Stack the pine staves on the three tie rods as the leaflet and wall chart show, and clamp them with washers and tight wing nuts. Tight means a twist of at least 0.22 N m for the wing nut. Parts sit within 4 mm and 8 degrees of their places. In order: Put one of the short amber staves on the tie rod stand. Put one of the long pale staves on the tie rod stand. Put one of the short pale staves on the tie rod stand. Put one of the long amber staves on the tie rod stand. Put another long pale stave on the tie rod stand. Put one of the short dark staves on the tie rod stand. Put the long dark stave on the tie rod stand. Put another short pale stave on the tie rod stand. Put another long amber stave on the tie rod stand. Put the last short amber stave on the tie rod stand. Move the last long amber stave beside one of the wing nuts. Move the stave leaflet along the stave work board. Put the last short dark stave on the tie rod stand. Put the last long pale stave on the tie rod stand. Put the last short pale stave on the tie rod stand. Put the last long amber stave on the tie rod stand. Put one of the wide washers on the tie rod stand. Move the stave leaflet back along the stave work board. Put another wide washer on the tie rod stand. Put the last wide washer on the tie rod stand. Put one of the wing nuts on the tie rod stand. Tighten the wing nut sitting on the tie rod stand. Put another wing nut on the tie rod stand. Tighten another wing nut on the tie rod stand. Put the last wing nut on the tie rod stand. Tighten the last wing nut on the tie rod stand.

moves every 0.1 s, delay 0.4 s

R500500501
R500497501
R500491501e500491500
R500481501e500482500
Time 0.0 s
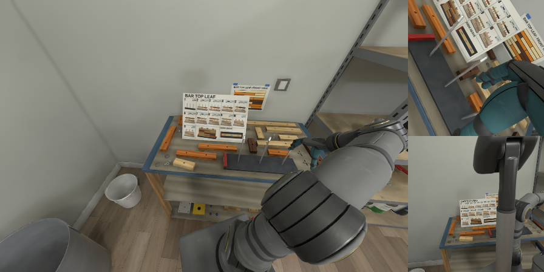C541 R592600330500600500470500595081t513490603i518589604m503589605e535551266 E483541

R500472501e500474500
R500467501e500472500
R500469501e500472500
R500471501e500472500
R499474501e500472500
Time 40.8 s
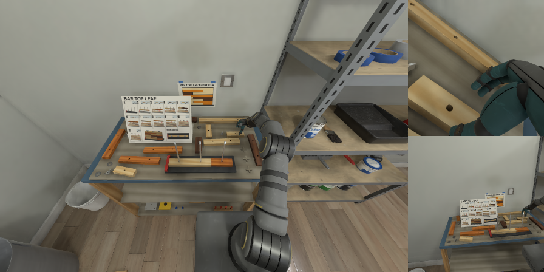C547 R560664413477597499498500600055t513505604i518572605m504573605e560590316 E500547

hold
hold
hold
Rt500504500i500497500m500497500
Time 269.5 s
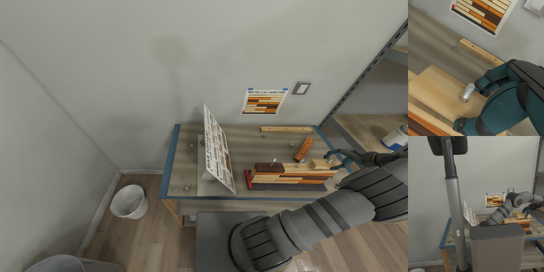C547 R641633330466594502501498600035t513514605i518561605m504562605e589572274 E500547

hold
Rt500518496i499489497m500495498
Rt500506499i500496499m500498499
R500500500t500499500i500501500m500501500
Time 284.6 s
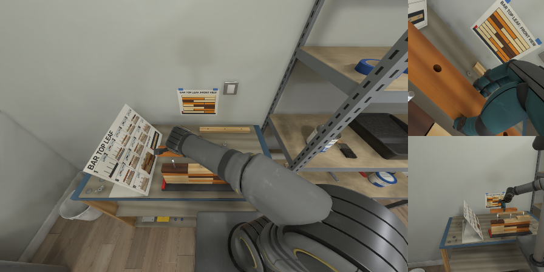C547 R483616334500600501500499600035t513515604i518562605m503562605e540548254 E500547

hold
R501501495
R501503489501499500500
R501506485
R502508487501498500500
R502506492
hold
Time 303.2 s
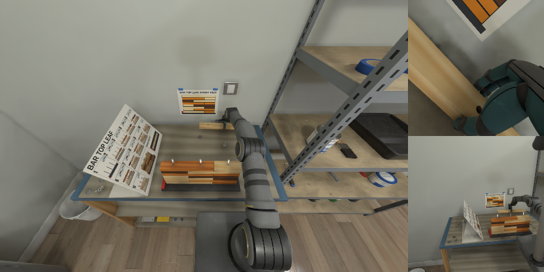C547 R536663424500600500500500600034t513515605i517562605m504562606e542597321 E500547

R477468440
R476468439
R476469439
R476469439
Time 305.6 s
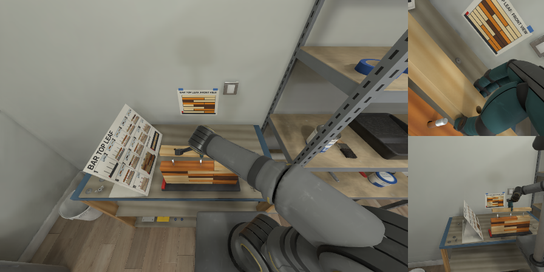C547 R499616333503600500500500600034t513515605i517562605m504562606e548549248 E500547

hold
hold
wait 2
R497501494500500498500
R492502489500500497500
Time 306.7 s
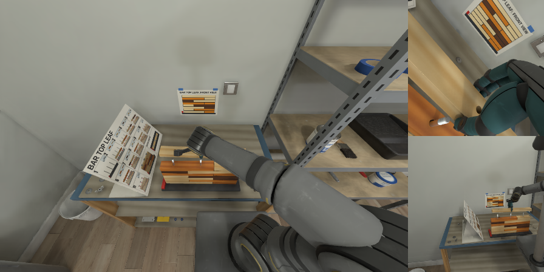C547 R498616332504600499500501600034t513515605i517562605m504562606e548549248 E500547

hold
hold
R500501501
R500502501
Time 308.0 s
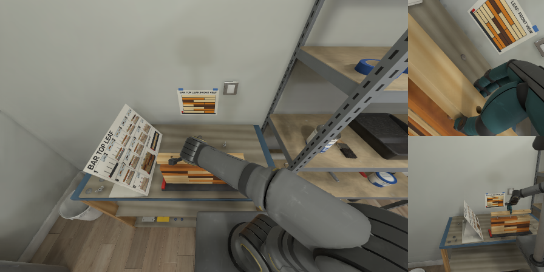C547 R496621329507600500500500600034t513515605i517562605m504562606e546549249 E500547

R501506500
R501509501
R501509501
R501509501
R501509500
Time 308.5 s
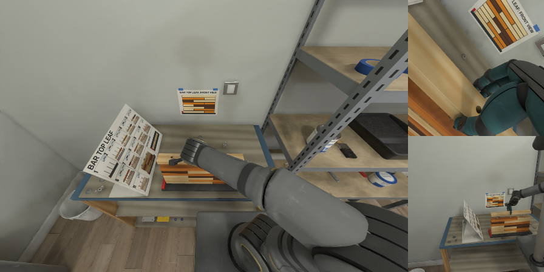C547 R496622328507600500500500600034t513516604i518562605m502562606e546549249 E500547

hold
hold
hold
hold
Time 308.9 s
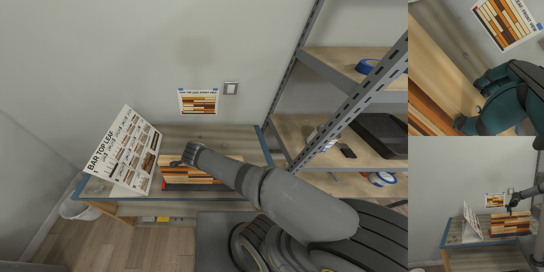C547 R496625329507600500500500600034t513516604i518562605m502562606e546549250 E500547

R501496501t502528492
R501493501
R501490501
R501489500
hold
R500495501
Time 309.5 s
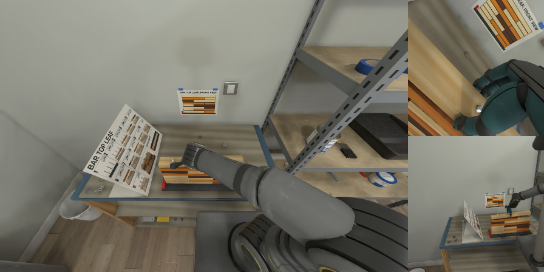C547 R496626328507600500500500600034t513515604i518562605m502562606e545549250 E500547

hold
hold
hold
R501500501501500499500
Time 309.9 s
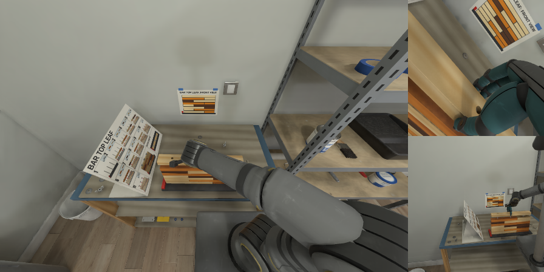C547 R496623328507600500500500600034t513515605i518562605m502562606e546549249 E500547

hold
R500503501
R500506501
R500509501
R501509501
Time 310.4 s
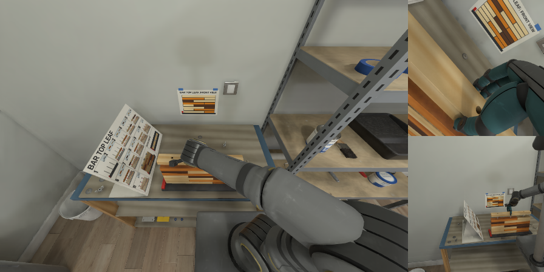C547 R496623329507600500500500600034t513515605i518562605m502562606e546549249 E500547

R501506501
hold
hold
hold
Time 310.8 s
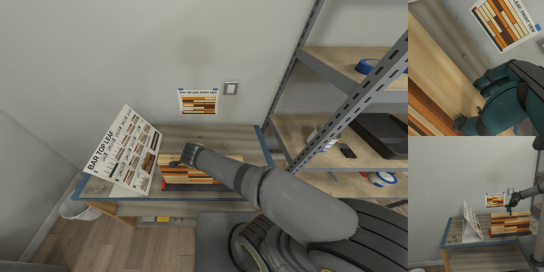C547 R496625329508600501501499600034t513515605i518562605m502562606e545549250 E500547

R501497501500500499500
R501493500
R500490500
R500489500
R501492501
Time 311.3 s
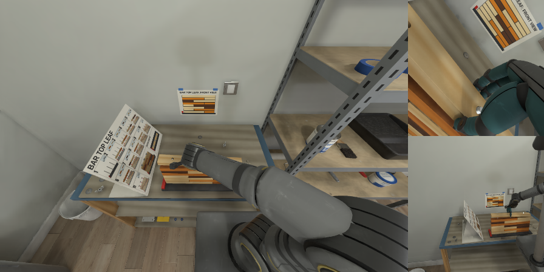C547 R496627329508600501500499600034t513515605i518562605m502562606e545549250 E500547

hold
R501498501
hold
hold
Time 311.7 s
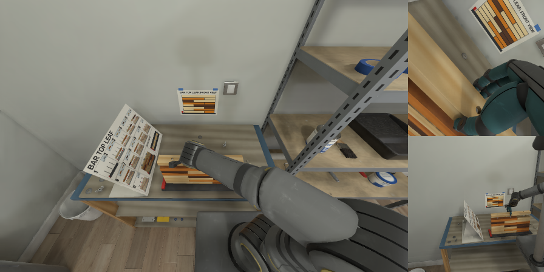C547 R496623329509600501500499600034t513515605i518562605m502562606e545549250 E500547

R501500501501500500500
R502501501
R502503501
R502506501t502529491m501489497
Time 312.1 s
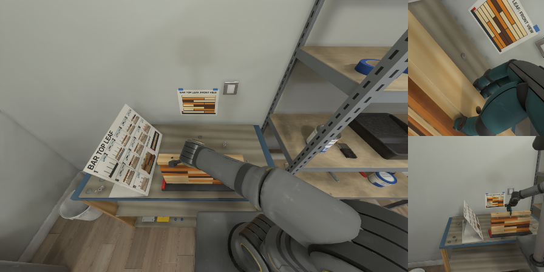C547 R496623329509600501500499600034t513515605i518562605m502562606e546549249 E500547

R501508501
R501509501
hold
R501503501
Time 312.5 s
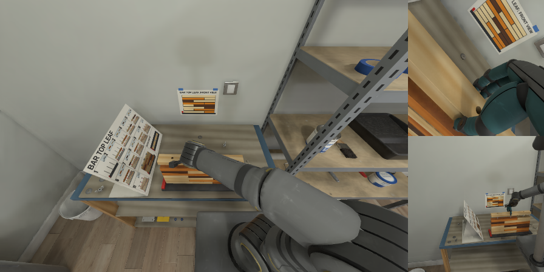C547 R496624329509600502500498600034t513515605i518561605m502562606e545549249 E500547

hold
hold
hold
R501504500
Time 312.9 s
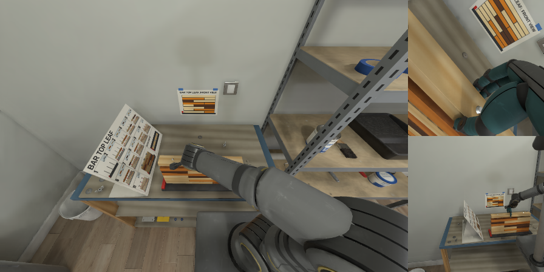C547 R496627329509600502500498600034t513515605i518561605m503562606e545549250 E500547

R500509500
R500512500
R500511500
hold
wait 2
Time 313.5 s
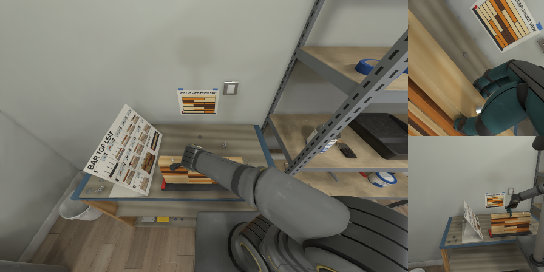C547 R496628329509600502500498600034t513515605i518561605m503562606e544549251 E500547

R501501501t501522494i499486496m501492497
Rt500508499i500495499m500497499
R501500501t500499500i500501500m500501500
Rt500499500i500501500m500501500
Rt500499500i500502500m500502500
Rt500498500i500502500m500502500
Rt500495500i500506500m500505500
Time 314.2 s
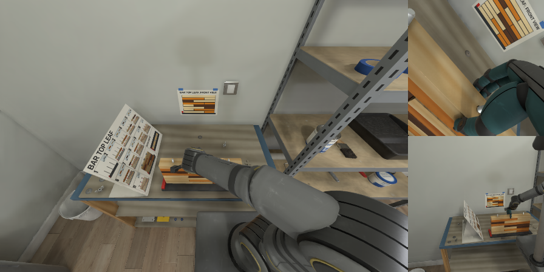C547 R496631329509600502500498600037t513514605i518562605m503563606e543549252 E500547

Rt500491500i500509500m500509500
Rt500494500i500507500
Rm500504500
Ri499501500
hold
Rt500501500
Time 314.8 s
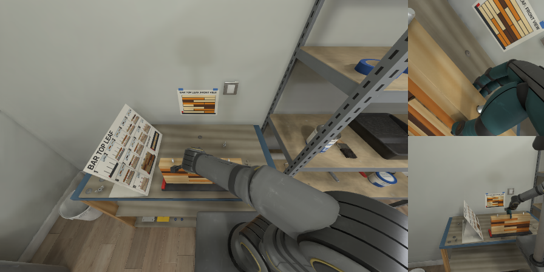C547 R496631329509600502500498600048t513508605i518569605m503569606e543549252 E500547

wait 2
R501486501
R501472502
R501456507
R502451516
R504464533500500501500
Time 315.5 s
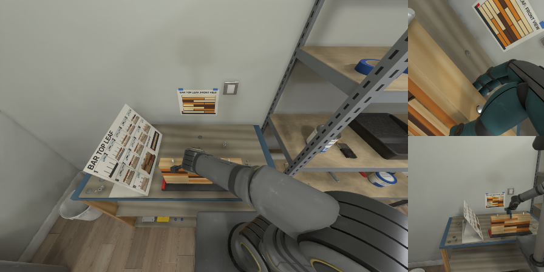C547 R496630329509600502500498600054t513506605i517573605m503573606e544549252 E500547

R506484549
R507508559500500502500
R507524561500500502500
R507533559500500503500
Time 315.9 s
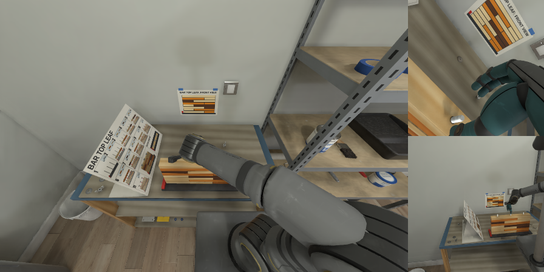C547 R496616333509600502500498600054t513506605i517573605m503573606e545549250 E500547

R506537558
R504538557500500503500
R503539557500500503500
R501539557
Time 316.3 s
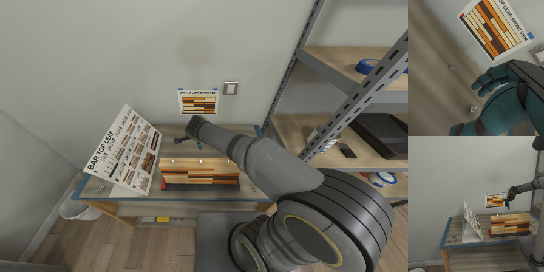C547 R497619350507600501500499600054t513506605i517573605m503573606e540548259 E500547

R499539557500500503500
R498538558500500503500
R496538557500500503500
R495539557501500503500
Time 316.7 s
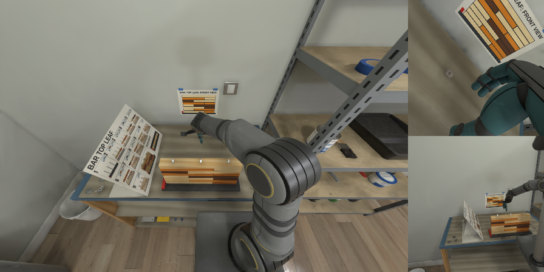C547 R498633371504600500501500600054t513506605i517573605m503573606e531553281 E500547

R494541555
R493544551501499502500
R494546545
R496546533
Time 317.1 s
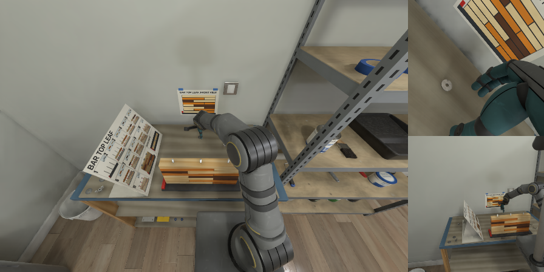C547 R497645390502600499501501600054t513506605i517573605m503573606e527565299 E500547

R498542521
R499529510
hold
hold
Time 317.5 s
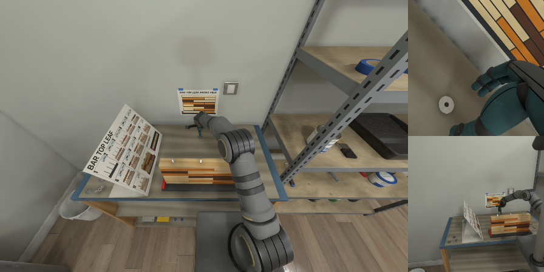C547 R495660405500600499500501600054t513506605i517573605m503573606e524582312 E500547

hold
hold
hold
hold
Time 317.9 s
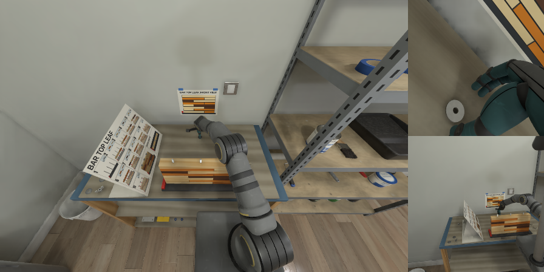C547 R494667408500600500500500600054t513506605i517573605m503573606e523588315 E500547

R501499499
hold
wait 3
Rt500498500i500502500m501496498
Rt500493500i498508500m501483491
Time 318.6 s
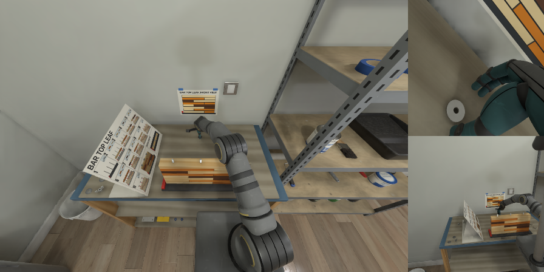C547 R494667408500600500500500600054t513506605i517573605m503573606e523588315 E500547

Rt500488500i496513500m501467473
Rt500486498i496513498m501470466
Rt500490498i497509498m501482468
hold
Rm501499492
Rm500500497
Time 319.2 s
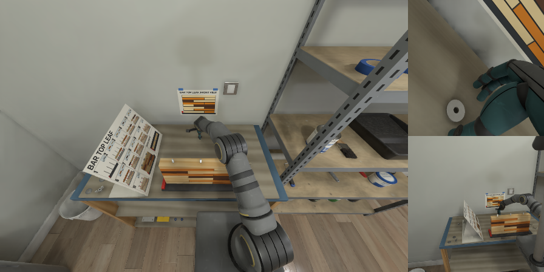C547 R494667408500600500500500600056t512497605i515583605m504547589e523588315 E500547

hold
Rt500507501i500497501m500500499
R500502500t501511498i500492501
R500504500t500514493i500489497
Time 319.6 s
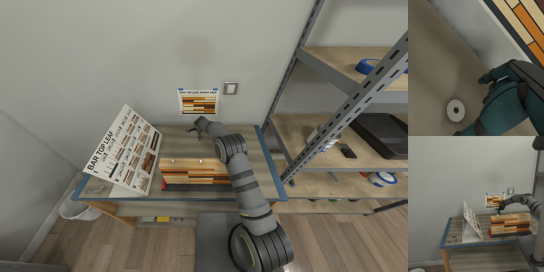C547 R494667408500600500500500600061t512490603i513590604m505536564e523588315 E500547

R500508501t500514487i500488491
R500510501t500510489i500488487
R499512501t500505493i500490490
R499513501t501503497i500496494
R499514501i500497498
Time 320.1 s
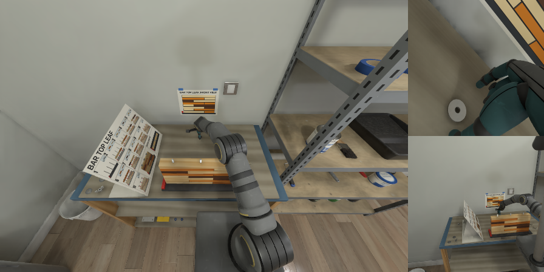C547 R494668408500600500500500600042t513503600i513579603m505537563e523588315 E500547

R500515500i500498500
R501514500t500501499
R501511500t500503500i500499500
Rt500506499i500497499m500500498
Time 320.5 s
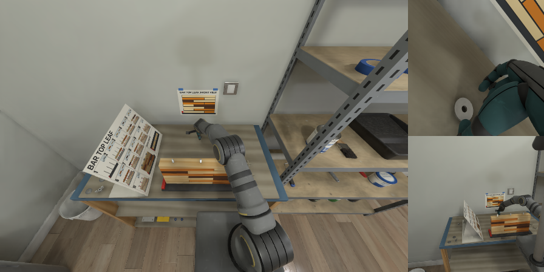C547 R494672408500600500500500600029t513511592i513568591m505537563e522591316 E500547

Rt500501500i500499500m500500499
Ri500500501m500500501
Rm500500501
Ri500502500
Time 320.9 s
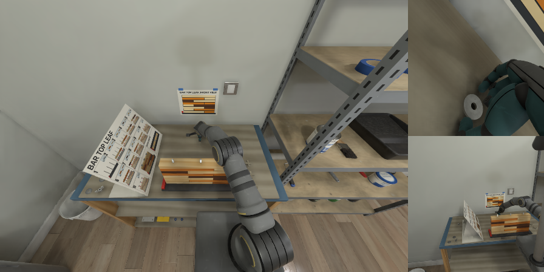C547 R494677408500600500500500600025t513514590i513565591m505537562e521594317 E500547

Ri500502500
Rt501504500i501495500
Ri500496501
Ri500495500
Rt500503500i500495500
hold
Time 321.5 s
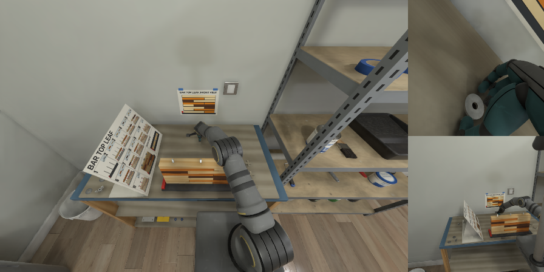C547 R494677408500600500500500600025t513514590i513565591m505537562e521594317 E500547

Ri501495500
Rt500503500i500496501
Ri501496501
Rt500500499i500499500
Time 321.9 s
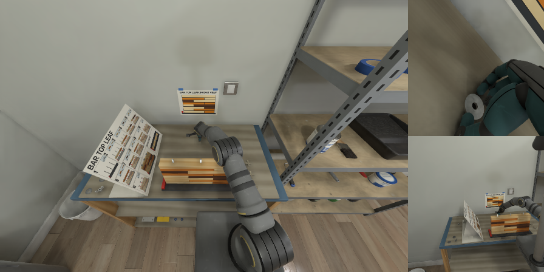C547 R494677408500600500500500600017t514518590i514559591m505537562e521594317 E500547

Rt500501499i500498499m500500498
Rm500500497
Rt500503500i500496499
Rm500500497
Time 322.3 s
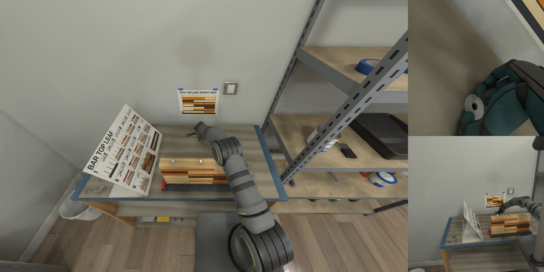C547 R494677409500600500500500600015t514519591i514556592m505537562e521594317 E500547

Rm500500497
hold
R501501500
hold
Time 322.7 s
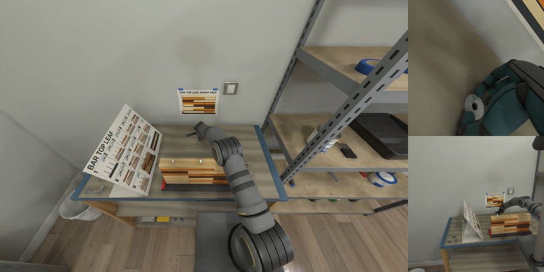C547 R494677408500600500500500600015t514520591i514557592m505537560e521594317 E500547

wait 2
R501500500
R501499500
R501496500
R501492500
R501489500
R501487500
R501486500
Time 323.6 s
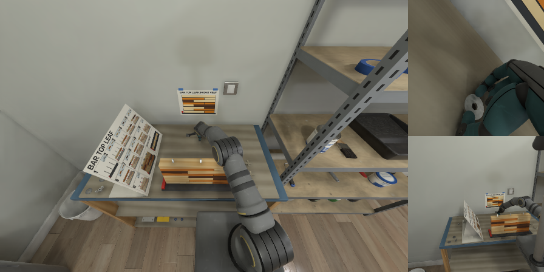C547 R494677408500600500500500600014t514520591i514557592m505537557e521594317 E500547

R501484500
R501483500t501503499i501497499m500500499
R500483499
R500487500i500499501m500500506
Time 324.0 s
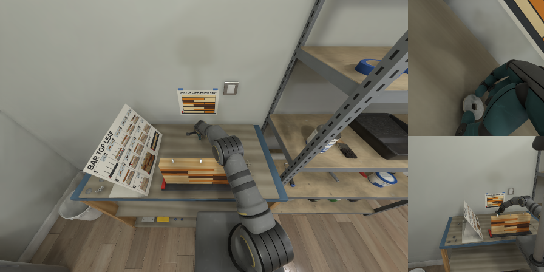C547 R494674408500600500500500600014t514520591i514556592m505537557e522592316 E500547

Rt500504500i500496501m500500506
hold
R501499500t500504500i500495500
Rt500503500i500495500
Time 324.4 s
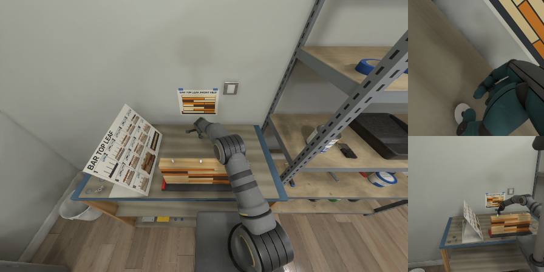C547 R494669408500600500500500600009t514523590i515552591m505537556e522589316 E500547

Rt500503500i501495500
Rt500503500i501495499
Rt500504500
Rt500496500i499510500
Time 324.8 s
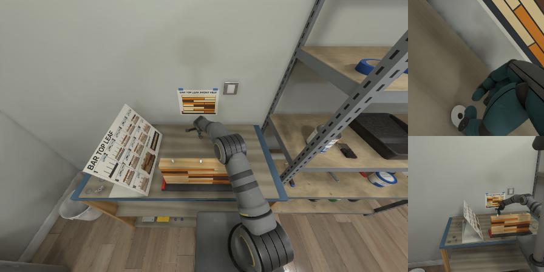C547 R494667408500600500500500600003t515527590i515548592m505537562e523588315 E500547

Rt500489501i498515500
Rt499484500i498518500
Rt499487500i498515500
hold
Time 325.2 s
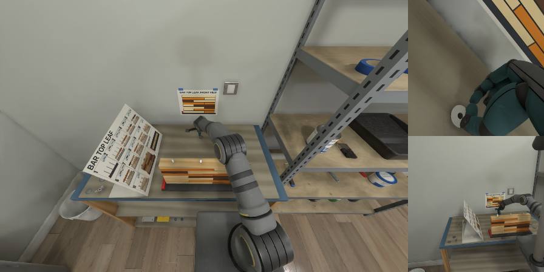C547 R494667408500600500500500600000t515530590i516543591m505537562e523588315 E500547

hold
hold
hold
hold
